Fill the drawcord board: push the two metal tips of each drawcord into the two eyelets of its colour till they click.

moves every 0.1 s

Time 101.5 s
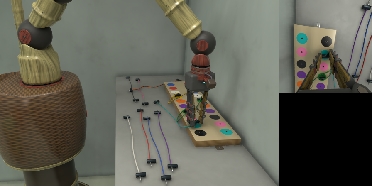C523 R551608443501600499403501476027e476469467

R497505500
hold
hold
R498502501500500500510
R498500501500500500507
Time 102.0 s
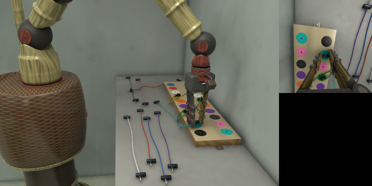C523 R551608444501600500403501475027e476469467

R498499501
R499497500
R500488498
R501480497500500500500
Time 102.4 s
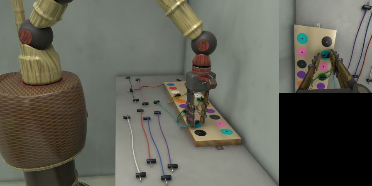C523 R551607443501600500403501476034e475468467

R501483497
hold
hold
R499498501500500500479
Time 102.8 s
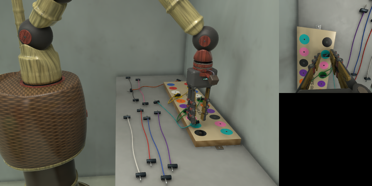C523 R552604442500600500403500476034e474467467

hold
hold
R499498500
hold
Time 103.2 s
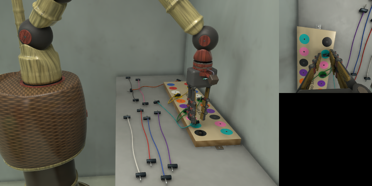C523 R551604442500600500403500476028e474467467

hold
hold
hold
R498499501
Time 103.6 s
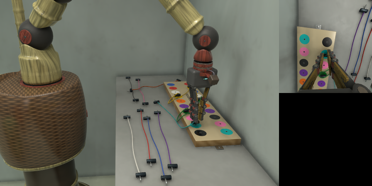C523 R551604442500600500403500476013e474467467

R498504501
R497509501
R496511501
R496510501
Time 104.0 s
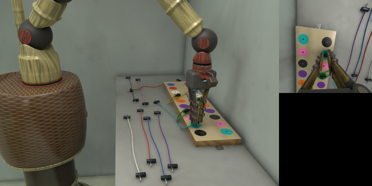C523 R551606443501600500403501476013e475468467

R494514502
R494516502
R494516502
R494513501
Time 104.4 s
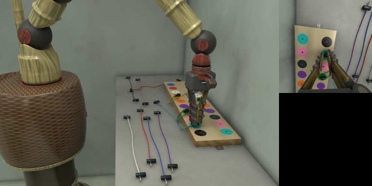C523 R551607443501600500403501476013e475469466

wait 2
R496505500
R499498500500500501526
R499488500
R497477503
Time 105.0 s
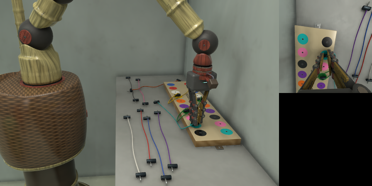C523 R551606443500600501403500476013e475468466

R490465514499498500500
R484460529499496500500
R477467546500493500500
R471479558500491500500
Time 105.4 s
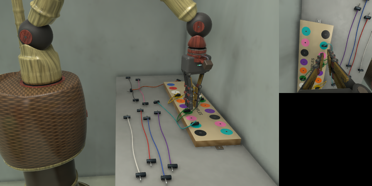C523 R546593453501600500404501471013e466457474

R468490564500490500500
R468495565500489500500
R467499565501488501500
R467503565501488501500
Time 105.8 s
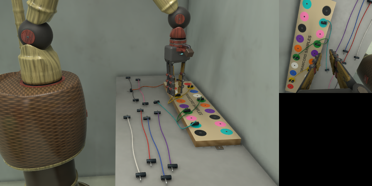C523 R534591479501600499410501457034e457449486

R469509563501489501500
R470516559501491501500
R475521548501493500500
R482523535501496500500
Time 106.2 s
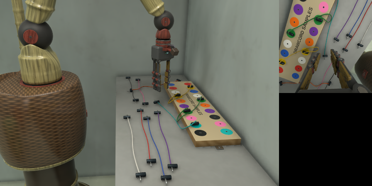C523 R523596502501600499416500445039e454448497

R488519521
R493513512
R496506505
hold
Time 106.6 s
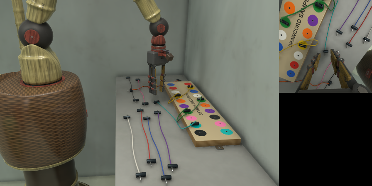C523 R520603509500600500417500444039e456450501

hold
hold
hold
hold
R500499499
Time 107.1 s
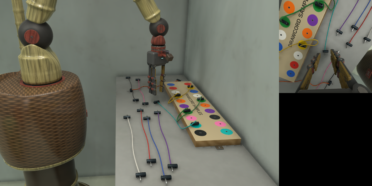C523 R520603509500600500417500444039e457450500

hold
hold
hold
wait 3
R501511497505503503500
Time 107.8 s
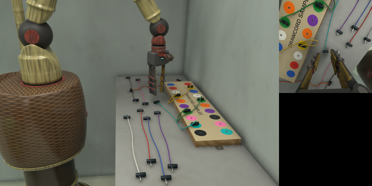C523 R520603509500600500417500444039e457450500

R503522494509505506500
R503527493508505505500
R502521496504502502500
R498514499
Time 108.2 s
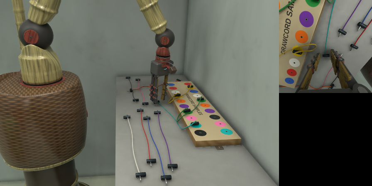C523 R522613507494599510414500449039e465457497

R497510501
hold
hold
hold
R499499500500500500487
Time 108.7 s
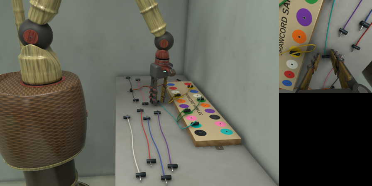C523 R521615507495599510414501449039e467459497

hold
hold
hold
hold
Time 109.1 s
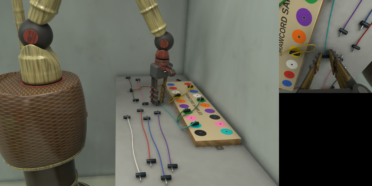C523 R521615507495599510414500449028e467459497

hold
R499498500497500498500
R498497501491500495500
R497497502487500492500
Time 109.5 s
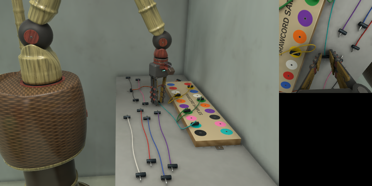C523 R521615507499600502414500449028e466458499

R496497503485500491500
R497497503486500491500
R498497503486500491500
R499495503489500492500
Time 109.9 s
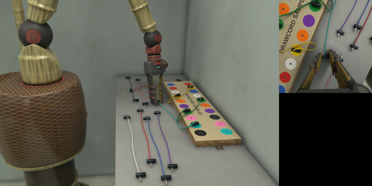C523 R520614508511598483414500449028e461457507

R499490502492500495500
R499482500495500497500
R499475499
R498477499
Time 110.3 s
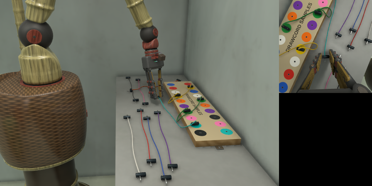C523 R520607509515596477414501449028e456454509

R499486500
hold
hold
hold
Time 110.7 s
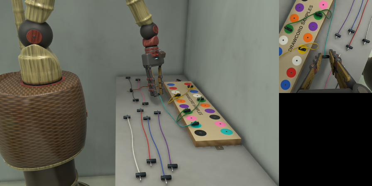C523 R520606509514596477414500449028e454452509

R500486497
R501472495
R503451491500502499500
R504439486499505500500
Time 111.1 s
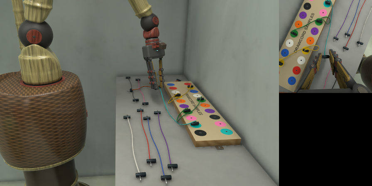C523 R521593506515596476413501450028e448447507

R506435474500507500500
R507442460500507501500
R508457445500508500500
R508470434500509500500
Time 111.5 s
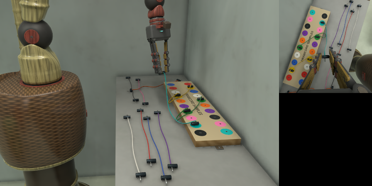C523 R524572490512596476409501459028e436438498

R507482428499510499500
R507488426498510498500
R507493426495510497500
R506496427493511496500
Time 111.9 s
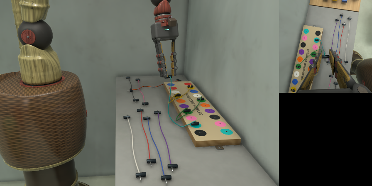C523 R526568461511595472404503472028e436438489

R506499428491511495500
R506500428490510495500
R506501428489509496500
R506503428489509496500
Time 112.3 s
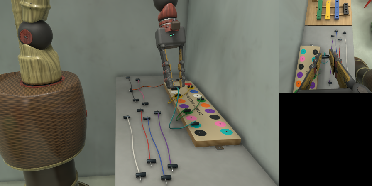C523 R528569432511590459401505484028e440440482

R508505430489509497500
R508507433488507497500
R509510444489505498500
R508513461490502498500
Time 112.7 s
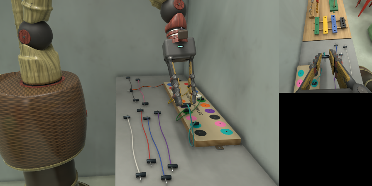C523 R532572407510584446400507493028e448447473

R508518492491501499500
R509523521491501499500
R519529540491501499500
R531533542490500498500
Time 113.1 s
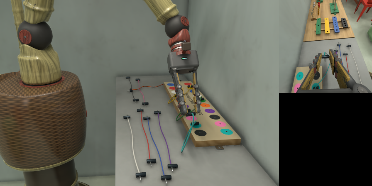C523 R538582415509577437400507493028e457454475

R546535527490500499500
R556533512490500499500
R560530508491500499500
R557527515492500498500
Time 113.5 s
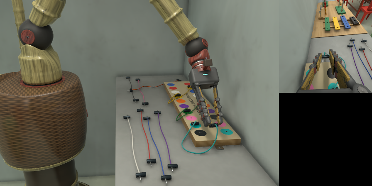C523 R561596420509568427400506493028e477473480

R546520522494500498500
R534515525496499498500
R522508519
R512505512
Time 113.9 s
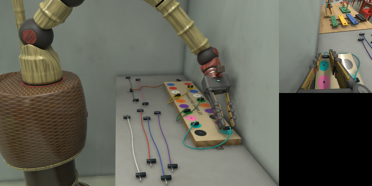C523 R574603429510564424400507493028e488488486

R506501505
hold
hold
R499497500
hold
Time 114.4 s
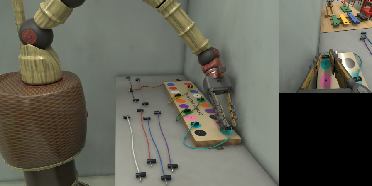C523 R575603430510564424401507492028e489489487

hold
hold
R498497501
hold
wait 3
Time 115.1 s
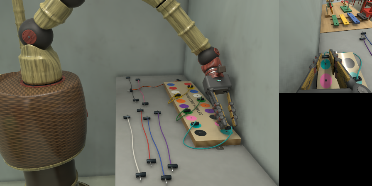C523 R575603430510564424401507492028e489489487

hold
Re509501501
hold
hold
hold
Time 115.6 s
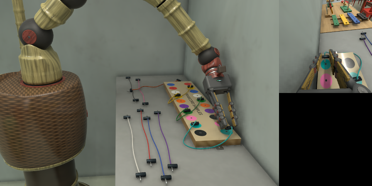C523 R575603430510564424401507492028e490488487

hold
hold
R498499503
R497500506
R497501506
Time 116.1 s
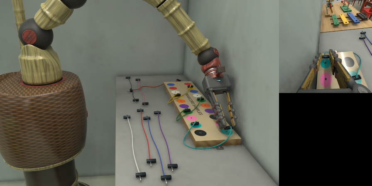C523 R575604431510564424401507492028e490488487

R498501505
R499503502
R499504500
R498504499
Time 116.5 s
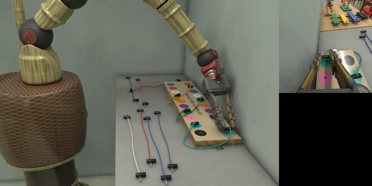C523 R575606431510564424401507492028e490489488

R498502500
hold
hold
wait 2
R499499502502500500500
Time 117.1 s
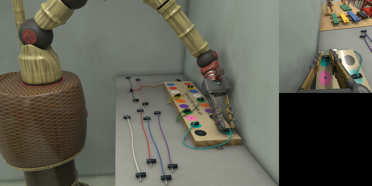C523 R575606431511564424401507492028e490490488

R499499503505500501500
R499499505510500501500
R499500505514499501497
R499500504517499501500
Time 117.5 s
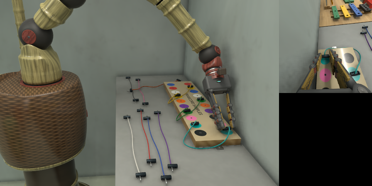C523 R575606433510574434401507493029e489486486

R499500503519499502500
R499500501522499502500
R499499500524498502500
R499499498525498501500
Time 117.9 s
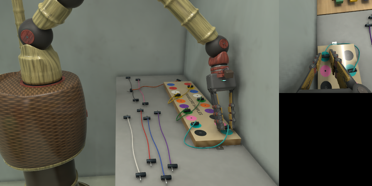C523 R575607433509591459400506493028e486481477

R499500497524498501500
R499501497524499501500
R499502498522499502490
R499502499518499501490
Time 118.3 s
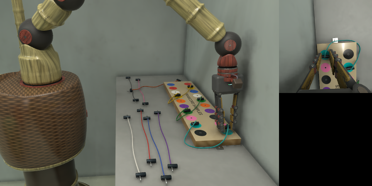C523 R575607432507599490400507493028e485481466

R499503501514499501490
R499504502508499500500
R498505502
R497506502500500500500
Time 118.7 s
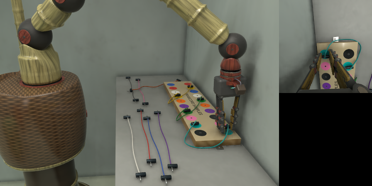C523 R575608432508600500401508493027e485484461

R497506501
R497507501
hold
hold
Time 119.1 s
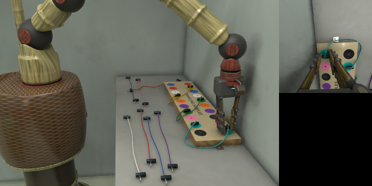C523 R575608432508600501401508493027e485484461

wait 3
R497504501500500501509
hold
R497503500
R497503500499500500500
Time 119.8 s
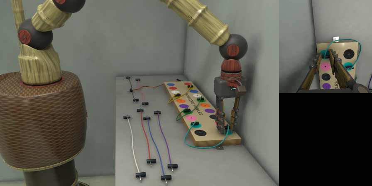C523 R575608432507600501401507493029e485484460

R497502499
R497501498
hold
R498501497499500500490
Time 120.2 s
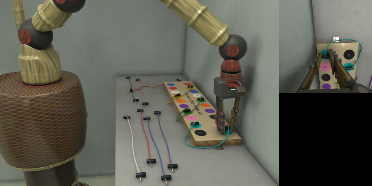C523 R575609431507600501401507493028e485484460

R498501498
hold
R498502500
R497502501
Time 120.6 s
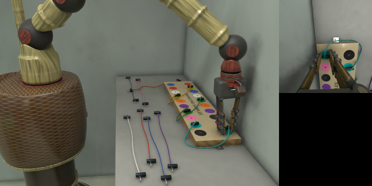C523 R575609431508600501401508492027e485484460

R497503501
hold
hold
R498500500500500501510
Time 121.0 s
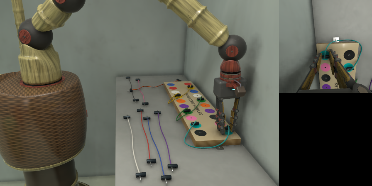C523 R575609431508600500401508493027e485484460

R498499500500500501508
R498498500
R498497500
R500488498
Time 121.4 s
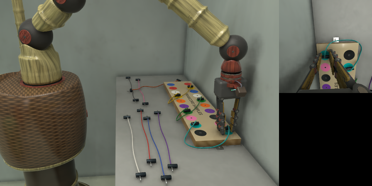C523 R575609431507600501401507492028e485484460

R501480497
R501480497
hold
hold
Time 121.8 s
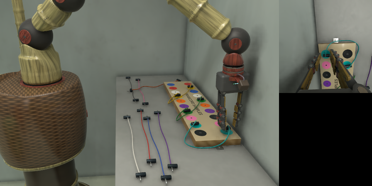C523 R575603430507600501401507493035e484482460

R499499500500500500479
hold
hold
R498498501
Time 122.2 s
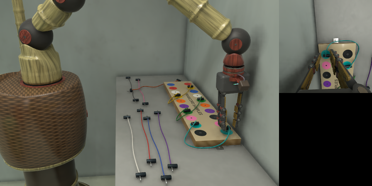C523 R576604430507600501401507492032e484482460

hold
hold
hold
hold
R499499500
